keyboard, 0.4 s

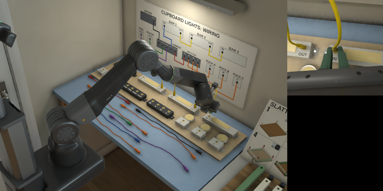R 356 1148 1360, 31 82 47, 83 0 -56, 12. Camera 1233, 1 61 79, 100 -1 0

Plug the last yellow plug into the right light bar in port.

> f2 x12
